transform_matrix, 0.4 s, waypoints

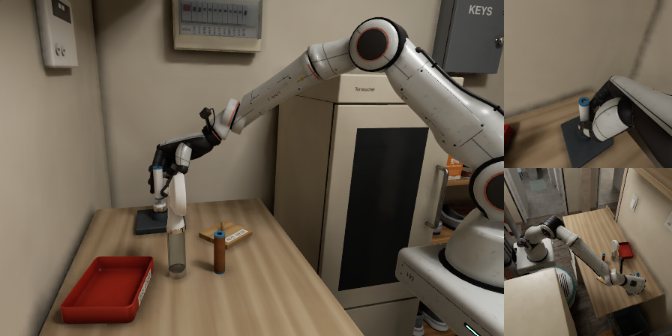R 697 -446 102, 40 40 -82, 75 -66 5, 7, tips 23 46 176, 23 83 178, 9 65 89, -15 61 79, -31 60 72. Base. Camera 653 449 419, -22 -93 -28, -97 23 3
matrix: 0.526 0.749 0.403 0.697 0.636 -0.661 0.398 -0.446 0.565 0.047 -0.824 0.102; gripper: 0.007; thumb: 0.023 0.046 0.176; index: 0.023 0.083 0.178; middle: 0.009 0.065 0.089; ring: -0.015 0.061 0.079; little: -0.031 0.060 0.072
base: 0.000 0.000 0.000

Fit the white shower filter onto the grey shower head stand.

matrix: 0.527 0.749 0.402 0.698 0.636 -0.661 0.398 -0.446 0.564 0.046 -0.825 0.090; gripper: 0.000; thumb: 0.026 0.069 0.169; index: 0.026 0.062 0.170
